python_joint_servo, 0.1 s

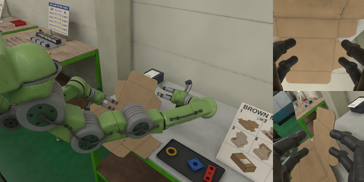R joints 26 35 40 16 124 -128 73, 656 -214 1064, 23 95 -21, 82 -31 -48, 39, tips 18 -28 147, 18 28 147, -18 27 147, -18 -28 147. L joints -33 -39 64 93 6 -94 -32, 497 41 958, 70 0 -71, 0 100 0, 79, tips 18 47 146, 18 -48 147, -18 -48 147, -18 48 146. Torso joints 712. Base. Camera -73 -672 1614, 63 56 -54, 67 -75 0
right.servo_j([0.458, 0.612, 0.692, 0.281, 2.156, -2.235, 1.275])
right.gripper.move(0.039)
right.move_thumb(0.018, -0.028, 0.147)
right.move_index(0.018, 0.028, 0.147)
right.move_middle(-0.018, 0.027, 0.147)
right.move_ring(-0.018, -0.028, 0.147)
left.servo_j([-0.575, -0.685, 1.114, 1.621, 0.097, -1.641, -0.566])
left.gripper.move(0.079)
left.move_thumb(0.018, 0.047, 0.146)
left.move_index(0.018, -0.048, 0.147)
left.move_middle(-0.018, -0.048, 0.147)
left.move_ring(-0.018, 0.048, 0.146)
torso.move(0.712)
base.move(0.000, 0.000, 0.000)

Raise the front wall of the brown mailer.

right.servo_j([0.455, 0.626, 0.683, 0.290, 2.144, -2.270, 1.242])
right.gripper.move(0.040)
right.move_thumb(0.018, -0.029, 0.147)
right.move_index(0.018, 0.029, 0.147)
right.move_middle(-0.018, 0.029, 0.147)
right.move_ring(-0.018, -0.029, 0.147)
left.servo_j([-0.558, -0.664, 1.129, 1.585, 0.141, -1.676, -0.568])
left.move_middle(-0.018, -0.047, 0.147)
left.move_ring(-0.018, 0.048, 0.147)
